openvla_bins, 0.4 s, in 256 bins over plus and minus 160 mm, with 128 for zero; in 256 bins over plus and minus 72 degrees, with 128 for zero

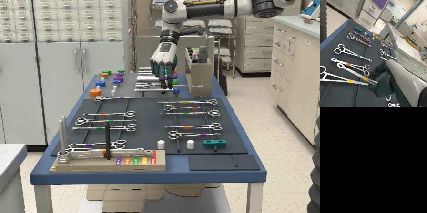R 28 -73 1357, 2 95 30, -32 29 -90, 8, tips 15 34 124, 24 54 125, 6 58 125, -9 41 57, -21 41 52. Base. Camera 426, -1 -95 -31

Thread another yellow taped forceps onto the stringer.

79 122 65 128 132 129 0 128 128 128 128 128 128 128 128 128 128 129 127 128 128 128 128 128 128
